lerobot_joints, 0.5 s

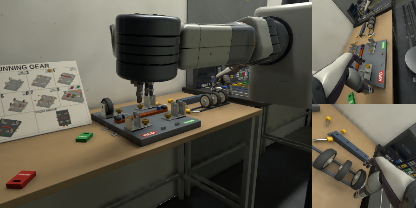R joints 73 85 -87 131 45 -62 67, 450 -348 890, 0 -1 -100, 99 -15 0, 90, tips 14 -6 125, 24 99 125, 6 99 126, -10 40 66, -22 39 59. L joints 73 88 -67 126 109 -61 -28, 400 287 989, 0 0 -100, -47 88 0, 84, tips 15 3 124, 24 -96 125, 7 -97 125, -10 -40 66, -22 -39 60. Torso joints 656. Base. Camera -167 830 1164, 66 -70 -25, -73 -68 -2
{"right_j1.pos": 73.0, "right_j2.pos": 85.4, "right_j3.pos": -87.5, "right_j4.pos": 131.4, "right_j5.pos": 44.9, "right_j6.pos": -62.1, "right_j7.pos": 67.0, "right_grip.pos": 94, "right_thumb_x.pos": 14.5, "right_thumb_y.pos": -5.8, "right_thumb_z.pos": 124.5, "right_index_x.pos": 24.0, "right_index_y.pos": 99.2, "right_index_z.pos": 125.3, "right_middle_x.pos": 6.1, "right_middle_y.pos": 99.3, "right_middle_z.pos": 125.6, "right_ring_x.pos": -9.9, "right_ring_y.pos": 40.3, "right_ring_z.pos": 65.7, "right_little_x.pos": -21.6, "right_little_y.pos": 39.0, "right_little_z.pos": 59.5, "left_j1.pos": 72.8, "left_j2.pos": 88.4, "left_j3.pos": -67.1, "left_j4.pos": 126.0, "left_j5.pos": 109.2, "left_j6.pos": -61.4, "left_j7.pos": -27.8, "left_grip.pos": 88, "left_thumb_x.pos": 14.9, "left_thumb_y.pos": 2.5, "left_thumb_z.pos": 124.2, "left_index_x.pos": 24.0, "left_index_y.pos": -96.5, "left_index_z.pos": 125.4, "left_middle_x.pos": 6.6, "left_middle_y.pos": -96.6, "left_middle_z.pos": 125.3, "left_ring_x.pos": -9.9, "left_ring_y.pos": -40.0, "left_ring_z.pos": 65.7, "left_little_x.pos": -21.6, "left_little_y.pos": -39.1, "left_little_z.pos": 59.7, "t1.pos": 656.0, "forward.pos": 0.0, "left.pos": 0.0, "turn_left.pos": 0.0}

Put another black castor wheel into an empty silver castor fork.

{"right_j1.pos": 69.6, "right_j2.pos": 84.2, "right_j3.pos": -89.4, "right_j4.pos": 130.0, "right_j5.pos": 39.6, "right_j6.pos": -59.4, "right_j7.pos": 70.0, "right_grip.pos": 93, "right_thumb_x.pos": 14.6, "right_thumb_y.pos": -4.8, "right_thumb_z.pos": 124.5, "right_index_x.pos": 23.9, "right_index_y.pos": 98.7, "right_index_z.pos": 125.8, "right_middle_x.pos": 6.1, "right_middle_y.pos": 98.9, "right_middle_z.pos": 125.5, "right_ring_x.pos": -10.0, "right_ring_y.pos": 40.4, "right_ring_z.pos": 65.7, "right_little_x.pos": -21.1, "right_little_y.pos": 39.2, "right_little_z.pos": 59.4, "left_j1.pos": 72.8, "left_j2.pos": 88.3, "left_j3.pos": -67.1, "left_j4.pos": 126.0, "left_j5.pos": 109.2, "left_j6.pos": -61.4, "left_j7.pos": -27.8, "left_grip.pos": 88, "left_thumb_x.pos": 14.9, "left_thumb_y.pos": 3.3, "left_thumb_z.pos": 124.2, "left_index_x.pos": 24.0, "left_index_y.pos": -96.3, "left_index_z.pos": 125.5, "left_middle_x.pos": 6.6, "left_middle_y.pos": -96.4, "left_middle_z.pos": 125.3, "left_ring_x.pos": -9.9, "left_ring_y.pos": -40.0, "left_ring_z.pos": 65.6, "left_little_x.pos": -20.9, "left_little_y.pos": -39.0, "left_little_z.pos": 59.3, "t1.pos": 656.0, "forward.pos": 0.0, "left.pos": 0.0, "turn_left.pos": 0.0}
